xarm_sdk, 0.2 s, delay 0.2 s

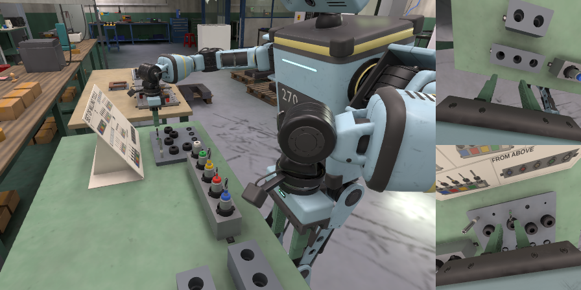R 520 -378 974, -1 0 -100, 0 -100 0, 25. L 378 401 1058, 0 0 -100, -1 -100 0, 46. Base. Camera 592 655 1413, -28 -83 -48, -95 32 1
right.set_servo_cartesian([519.7, -378.2, 973.7, -179.8, 0.3, -0.3])
right.set_gripper_position(194)
left.set_servo_cartesian([377.8, 400.7, 1057.9, -180.0, 0.1, -0.6])
left.set_gripper_position(358)
base.move(0.0, 0.0, 0.0)

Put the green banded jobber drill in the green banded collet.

right.set_servo_cartesian([522.1, -383.9, 968.7, -180.1, 0.1, -0.3])
left.set_servo_cartesian([377.8, 401.1, 1057.5, -179.9, 0.0, -0.6])
base.move(-0.1, 0.1, 0.0)
